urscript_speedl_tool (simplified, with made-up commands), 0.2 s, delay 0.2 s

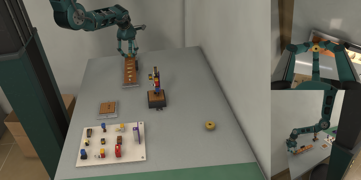R -102 580 1126, 0 100 0, -17 0 -99, 18, tips 0 -17 152, 15 9 152, -16 9 152. Base. Camera 622, -7 58 81, 99 12 0

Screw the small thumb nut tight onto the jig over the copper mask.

speedl(in_tool([0.001, -0.001, -0.004, 0.03, 0.01, 0.04]), a=5)
rq_move(250)
set_thumb([0.000, 0.000, 0.000])
set_index([0.000, 0.000, 0.000])
set_middle([0.000, 0.000, 0.000])
set_base([0.000, 0.000, 0.00])
